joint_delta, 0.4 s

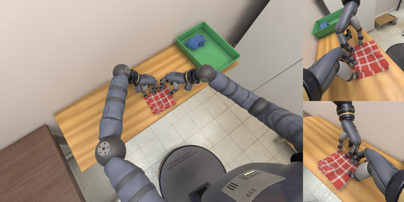R joints 34 21 -36 101 43 -71 28, 549 -23 37, -11 38 -92, 93 37 4, 28, tips 15 25 125, 24 68 125, 6 69 125, -10 41 66, -21 39 60. L joints 73 17 -81 50 113 -75 -53, 581 49 18, -31 3 -95, -9 99 6, 24, tips 14 -18 125, 21 -58 125, 3 -56 124, -9 -40 66, -21 -39 60. Torso joints 639. Base. Camera 303 192 751, 31 -16 -94, -48 -88 -1

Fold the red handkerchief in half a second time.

R501500500499500500500499t500500500i500500500m500500500r500500500l500500500 L497499498496498499498505t500505499i500500500m503496502r500500500l500500500
